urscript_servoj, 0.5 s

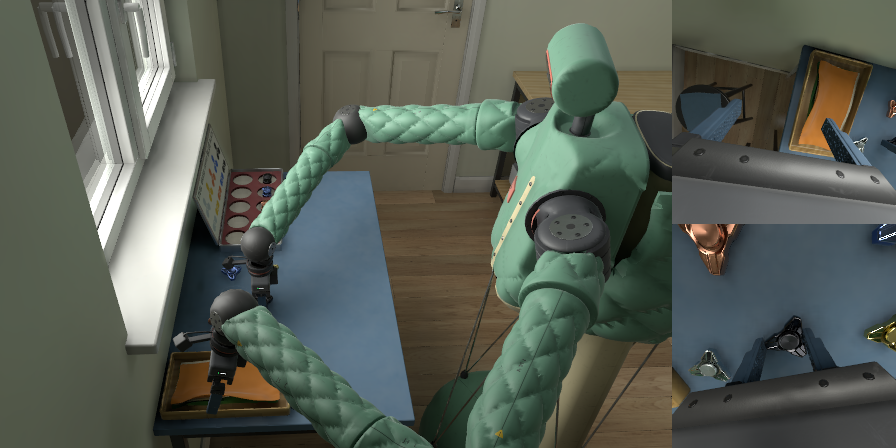R joints 77 20 -97 91 77 -78 58, 764 60 16, 0 0 -100, 25 -97 0, 51. L joints 73 71 -74 111 73 -81 51, 748 475 212, 26 5 -97, 20 -98 0, 110. Torso joints 634. Base. Camera 427 1175 1217, 10 -77 -63, -99 -14 2
servoj([1.3405, 0.3573, -1.6999, 1.5870, 1.3373, -1.3637, 1.0177]) # right
rq_move(137) # right
servoj([1.2732, 1.2452, -1.2968, 1.9325, 1.2688, -1.4184, 0.8840]) # left
rq_move(0) # left
set_torso([0.634])
set_base([0.000, 0.000, 0.0000])

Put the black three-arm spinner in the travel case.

servoj([1.3622, 0.3703, -1.6799, 1.6099, 1.3555, -1.3924, 1.0193]) # right
rq_move(160) # right
servoj([1.2733, 1.2458, -1.2966, 1.9335, 1.2689, -1.4184, 0.8844]) # left
set_base([0.000, 0.000, -0.0001])
